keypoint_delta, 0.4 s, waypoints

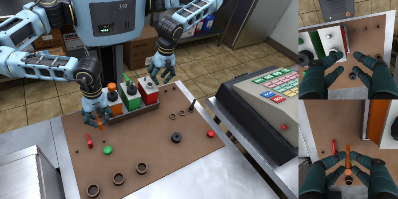R -135 578 392, 3 100 -7, 89 0 45, 5, tips 18 -11 129, 19 10 129, -19 14 130, -19 -15 130. L 94 520 576, -1 100 -1, 96 1 29, 19, tips 18 18 131, 19 -18 131, -19 -18 131, -19 17 131. Base. Camera 703, 7 75 66, 100 -9 0

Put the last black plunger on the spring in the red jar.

R481380583498501509490501505t500508497i500489495m500482492r500518492 L640531473500500516504501487t500502500i500498500m500497500r500502500 B500500500
